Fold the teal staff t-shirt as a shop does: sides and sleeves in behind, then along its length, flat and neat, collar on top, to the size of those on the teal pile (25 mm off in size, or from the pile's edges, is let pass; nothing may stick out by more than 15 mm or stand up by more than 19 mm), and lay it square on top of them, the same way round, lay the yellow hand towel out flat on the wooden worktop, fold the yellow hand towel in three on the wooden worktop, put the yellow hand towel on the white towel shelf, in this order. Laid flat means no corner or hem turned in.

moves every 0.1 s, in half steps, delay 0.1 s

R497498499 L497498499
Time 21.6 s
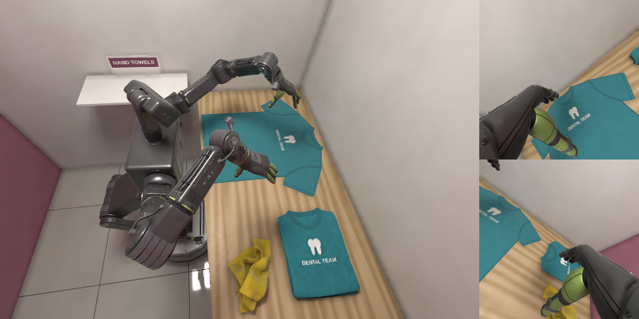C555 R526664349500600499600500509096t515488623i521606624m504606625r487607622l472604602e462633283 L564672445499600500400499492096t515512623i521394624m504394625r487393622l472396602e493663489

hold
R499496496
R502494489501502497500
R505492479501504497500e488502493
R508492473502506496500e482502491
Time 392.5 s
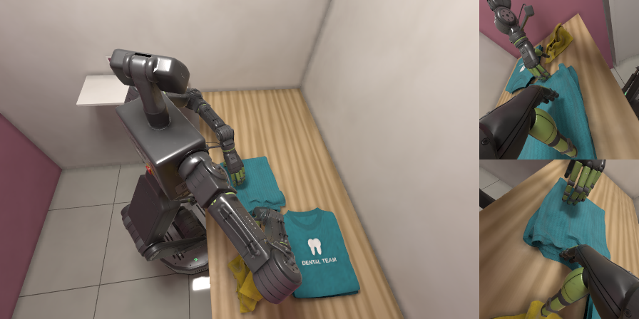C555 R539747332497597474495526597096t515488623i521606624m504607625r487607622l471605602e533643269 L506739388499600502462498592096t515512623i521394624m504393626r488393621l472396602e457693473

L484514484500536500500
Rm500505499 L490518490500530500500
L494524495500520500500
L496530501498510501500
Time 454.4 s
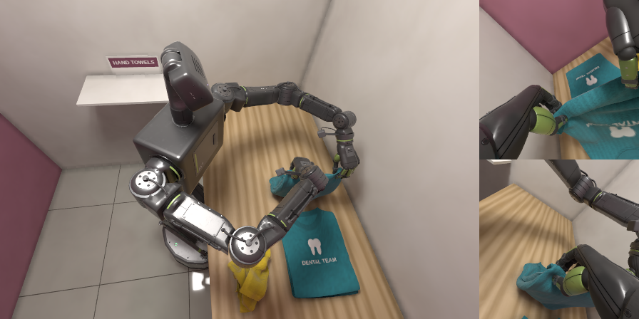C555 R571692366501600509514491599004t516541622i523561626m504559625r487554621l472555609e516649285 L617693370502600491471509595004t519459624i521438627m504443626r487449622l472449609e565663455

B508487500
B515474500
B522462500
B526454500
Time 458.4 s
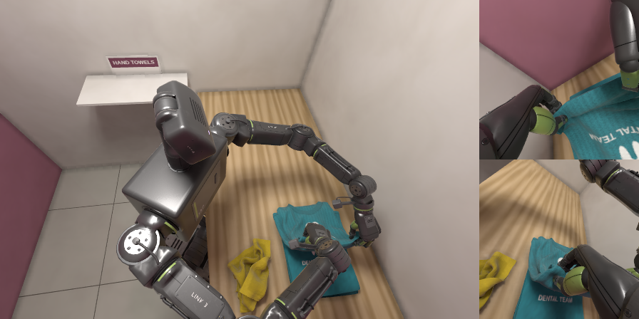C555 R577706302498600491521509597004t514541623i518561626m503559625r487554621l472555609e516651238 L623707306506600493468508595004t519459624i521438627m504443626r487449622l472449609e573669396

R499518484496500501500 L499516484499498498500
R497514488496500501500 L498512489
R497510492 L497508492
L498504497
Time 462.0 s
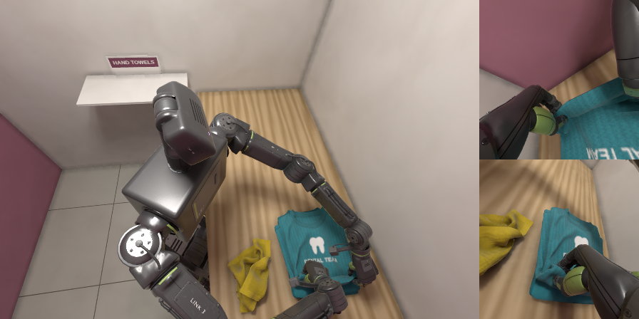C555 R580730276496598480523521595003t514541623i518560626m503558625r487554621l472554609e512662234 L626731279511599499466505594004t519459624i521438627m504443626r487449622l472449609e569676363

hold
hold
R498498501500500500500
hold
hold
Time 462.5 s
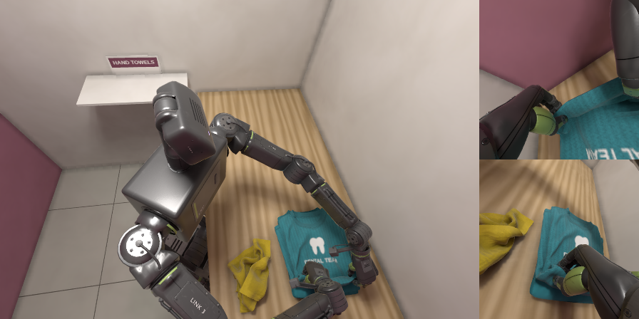C555 R580730275495598480523521595003t514541623i518560626m503558625r487554621l472554609e512662235 L626731279511599499466505594004t519459624i521438627m504443626r487449622l472449609e569676363

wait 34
R498506497 L499504498501500497500
R498512494 L498512497
R498514494 L497514495
R498512494500500500500i501474489 L499512496t502461477
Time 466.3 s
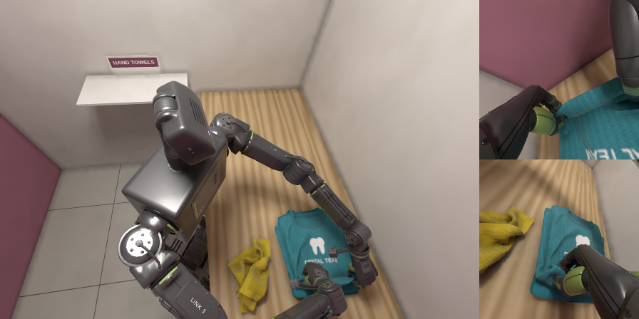C555 R580732275495598480522521595003t514541623i518560626m503558625r487554621l472554609e512663235 L626733278512599499466505594004t519459624i521438627m504443626r487449622l472449609e568677362

R498508497t504526487i502482493m501493497r500500499l500504500 L499508498t500472486i499522491m500508496r500497500l499495501
Rt502503498i502497498m501503499r500509500l500509500 Lt497496497i500505496m500496498r501492500l499489501
Rt499486501i499508499m501510500r500511500l500512500 Lt496514500i500494498m500489499r500480501l500482501
Rt499483501i499510499m501510500r501511500l500513500 Lt496517500i500492498m500489499r501483500
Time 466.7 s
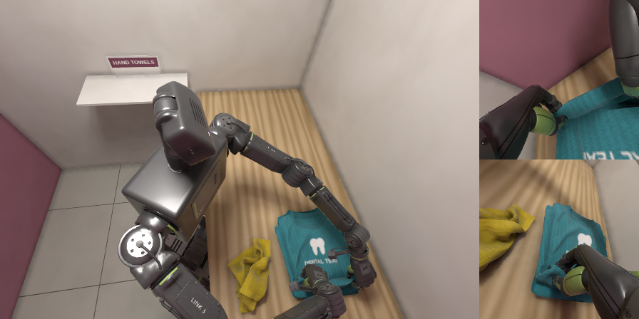C555 R580734274495598480522520595010t515538623i521562625m504563625r487561621l472562609e512664235 L626735278512599499466505594010t518463623i521437626m504438625r487441623l471439610e568677360

Rt499482501i499510500m500509500r500510500 Lt496517501i500491499m500490500r500489499l501491499
Rt500489501i500505501m500504501r500506500l501506500 Lt497512500i500495500m500496500l501495499
Rt500498500i500501500m500501500 Lt499502500i500499500m500499500r500500499
Rt500496500i500505500m500505500r500507500l500508500 Lt501504500i500495500m500495500r500494500l500492500
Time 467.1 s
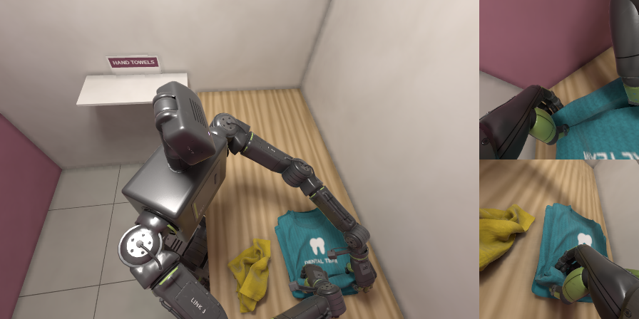C555 R580734274495598480522521595035t515521624i521571625m504571625r487570621l472571609e512664235 L627735278512599499466505594035t514479624i521429625m504429625r487430622l473429609e568677360

Rt500487500i500515500m500515500r500514500l500516500 Lt501512500i500486500m500485500r500486500l500484500
Rr500514500 Lm500486500r500486500
Rr500510500 Lt500510500r500490500
hold
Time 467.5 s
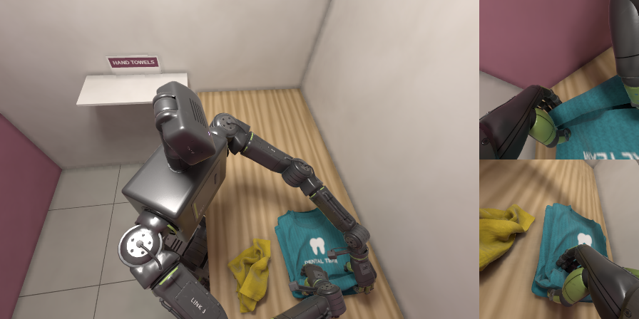C555 R580734274495598480522521595059t514510624i521584625m504584625r487583621l472587610e512664235 L627735278512599499466505594058t515489624i521417625m504416625r487417622l473413609e568677360

hold
hold
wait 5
L495496503
hold
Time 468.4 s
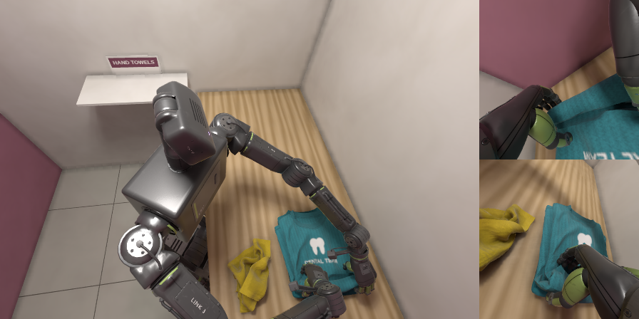C555 R580734274495598480522521595063t514508624i521585625m504585625r487586621l473588609e512664235 L626735278512599499466505594062t515492624i521415625m504415625r487415622l473413609e568677361

hold
hold
R498498504498500501500 L497498502497500499500
R499496506497500502500 L498500501
R498496508494500502500 L499504503494500499500
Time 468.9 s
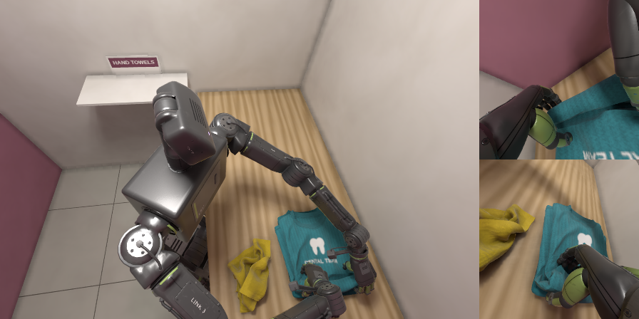C555 R580734274494598479522522595063t514508624i521585625m504585625r487586621l473588609e512664236 L626735278512599498466506594062t515492624i521415625m504415625r487415622l473413609e568678361

R498496508492500503500 L498504501492500498500e499504506
R498496504491500504500 L498502501491500497500
R499496498491500504500 L498498497489500495500
R500496493491500504500 L498498489491500497500
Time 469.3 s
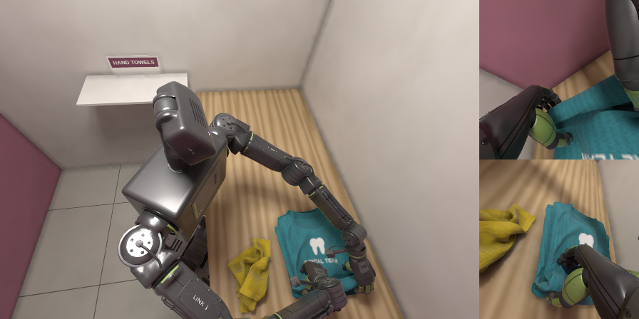C555 R580734275492596473522528594063t514508624i521585625m504585625r487586621l473588609e514662238 L627736277514599492466512593062t515492624i521415625m504415625r487415622l473413609e568679364

R500498486491500504500e512490514 L499496484491500497500
R501498480491500504500 L498494479489500495500
R501496477492500503500 L496496481491500497500
R499496481492500503500 L498494482491500497500
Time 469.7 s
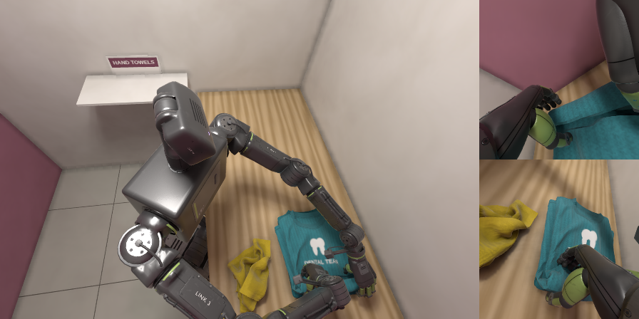C555 R581733271489594467521535592063t515508624i521585625m504585625r487586621l473588609e516660240 L627736273517597485467520592062t515492624i521415625m504415625r487415622l473413609e567681362

R499496481492502503500 L498494482491500497500
R500496483491500501500 L498494482491500497500
R500494483491500501500 L499494484493500497500
R500494483491500501500 L499494484493500497500
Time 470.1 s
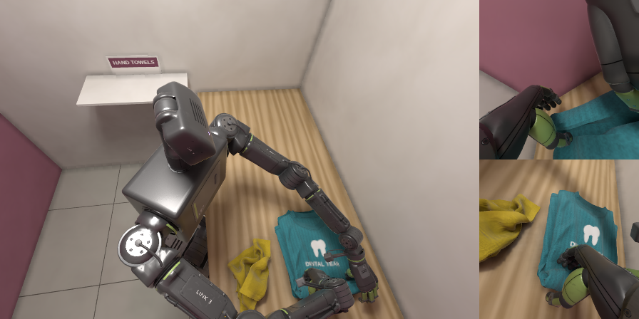C555 R581733266487591461520541589063t515508624i521585625m504586625r487586621l473588609e517659241 L628735268519596478467527590062t515492624i521415625m504415625r487415622l473413609e565682359

R499494484494500502500 L498492482492500496500
R498494487494500502500 L497492488493500497500
R499494488493500500500 L498492489493500497500
R500494493 L497492492
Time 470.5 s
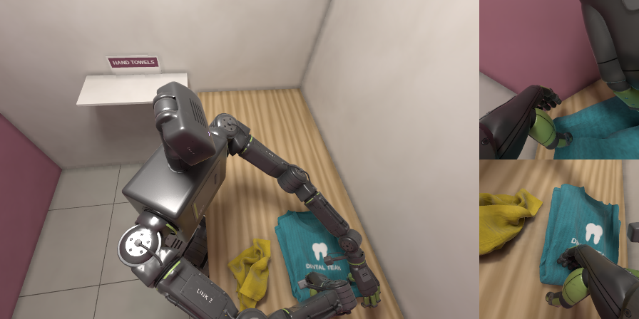C555 R581732263486589457520545587063t515508624i521585625m504586625r487586621l473588609e517658241 L628734265520594473468532589062t515492624i521415625m504415625r487415622l473413609e564682356

R499496496498500501500 L495494496497500499500
R498496497498500501500 L496494498t501499500
Lt501499501
hold
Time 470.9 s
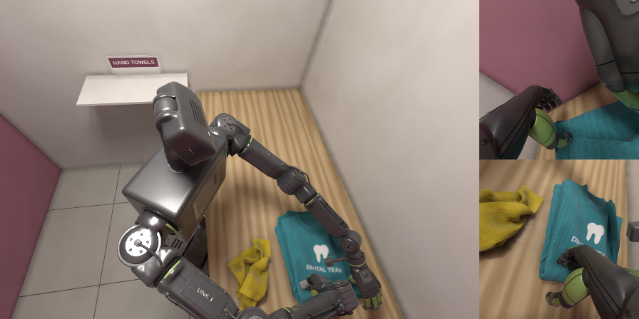C555 R582732262486588455520547586063t515508624i521585625m504586625r487586621l473588609e518658242 L629734264521594472468534589062t515492624i521415625m504415625r487415622l473413609e563682354

Lt500498501
hold
hold
R497498502 L495496503
L493494505
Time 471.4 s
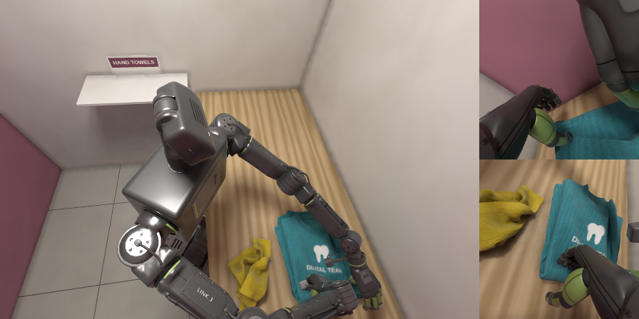C555 R581732262486588455520547586063t515508624i521585625m504586625r487586621l473588609e518658242 L629734264521594472468534589061t515491625i521415625m504415625r487415622l473413609e563682354

R497498502 Lt500499499
L495496503
hold
hold
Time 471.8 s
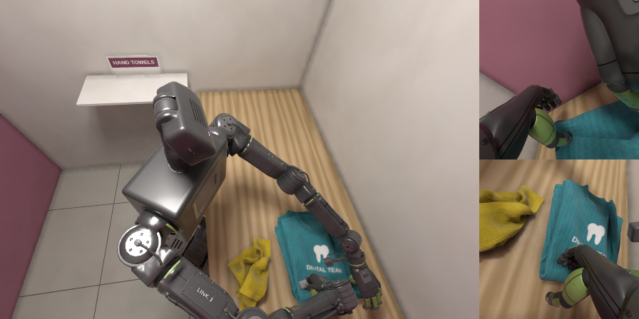C555 R581732262486588455520547586063t515508624i521585625m504586625r487586621l473588609e518658241 L629734264521594472468534589062t515492624i521415625m504415625r487415622l473413609e563682355

Lt500501500
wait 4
R498486501t500501500i500499500m500499500r500499500l500499500 L496486501t500499500m500501500r500501500l500501500
R498474501 L494474502
R498462501 L495460503
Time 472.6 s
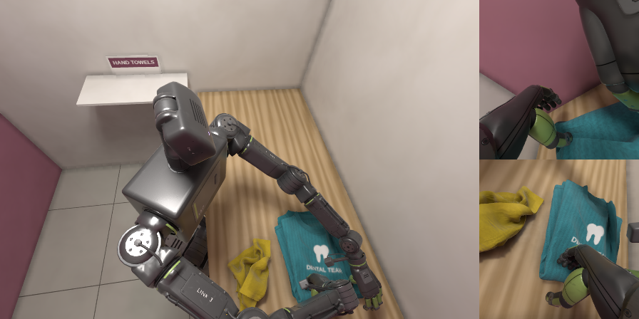C555 R581729262486588455520547586062t514508624i521585625m504585625r487585621l473587609e518657241 L628732263521594472468534589062t515492624i521415625m504415625r487415622l473413609e564681356

R497456502 L496454505500498500500
R495454503503502498500e497476492 L496448508503498501500
R492456506507506495500e493474486 L497446514507496503500
R485458510508508497500 L497444524508494504500
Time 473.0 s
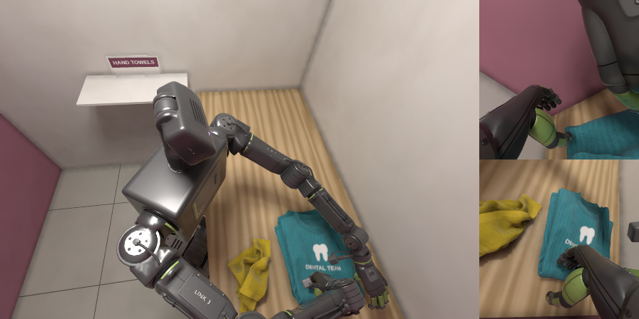C555 R581720263486589457522545587061t514509624i521585625m504585625r487585621l473586609e516651238 L629722265520594474466531589061t515491624i521415625m504416625r487415622l473414609e568677361

R480462516509508496500 L499444537508494504500
R473466521509508496500 L499450552509494506500
R469468526509508496500 L501450558509494506500
R469470529511510495500 L500456563509494506500e518474548
